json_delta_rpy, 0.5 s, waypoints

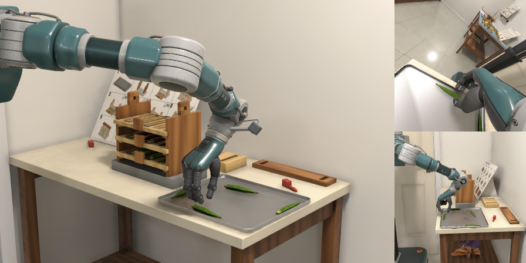R 385 -395 827, 1 0 -100, -99 10 -1, 20, tips 15 29 124, 24 65 125, 6 65 125, -10 40 66, -22 39 60. Base. Camera -656 -1294 1342, 72 64 -25, 66 -75 0

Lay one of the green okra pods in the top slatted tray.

{"arm": {"position": {"x": 3.6, "y": -0.3, "z": -25.2}, "rotation": {"roll": -0.1, "pitch": 0.3, "yaw": 0.8}, "grip": 0.22, "thumb": {"thumb_x": -0.1, "thumb_y": -0.8, "thumb_z": 0.3}, "index": {"index_x": 0.0, "index_y": 0.2, "index_z": 0.0}, "middle": {"middle_x": 0.0, "middle_y": 0.2, "middle_z": 0.1}, "ring": {"ring_x": 0.0, "ring_y": 0.1, "ring_z": -0.4}, "little": {"little_x": 0.4, "little_y": 0.1, "little_z": -0.3}}}
